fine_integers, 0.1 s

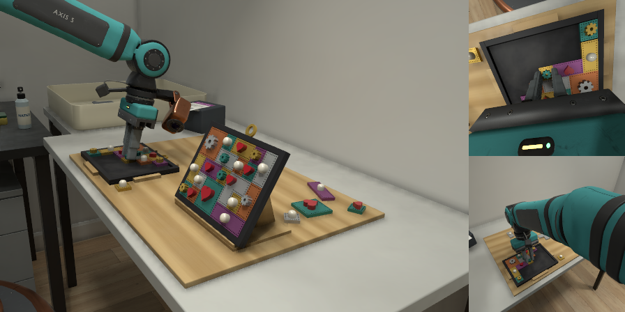R 477 -126 36, -23 5 -97, 19 98 1, 20. Camera -31 -959 354, 68 66 -32, 70 -71 3
47671,-12574,3611,-2782,-28891,-424,1963

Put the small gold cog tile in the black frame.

47661,-12595,4112,-2782,-28890,-425,3063
